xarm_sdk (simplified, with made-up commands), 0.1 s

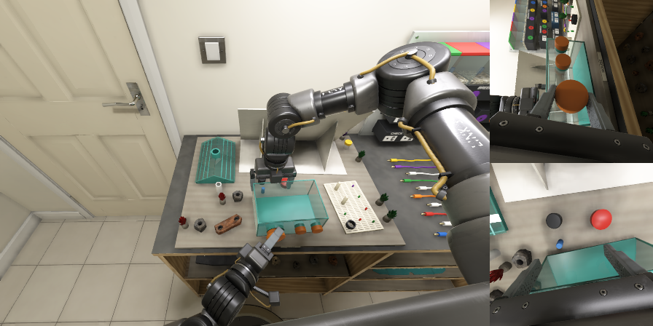R 509 -158 894, 1 0 -100, -7 -100 0, 110. L 339 -129 888, 65 -73 -20, 0 26 -97, 52. Base. Head -9 49. Camera 126 -12 1465, 65 -10 -75, -15 -99 0
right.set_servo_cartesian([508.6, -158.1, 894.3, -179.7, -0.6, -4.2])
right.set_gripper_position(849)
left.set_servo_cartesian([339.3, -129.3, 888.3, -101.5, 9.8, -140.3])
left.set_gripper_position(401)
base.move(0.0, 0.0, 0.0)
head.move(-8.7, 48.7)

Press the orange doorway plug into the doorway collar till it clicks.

right.set_servo_cartesian([501.3, -157.5, 890.4, -179.9, 0.0, -3.5])
left.set_servo_cartesian([363.5, -129.3, 888.1, -100.9, 10.5, -139.2])
left.set_gripper_position(324)
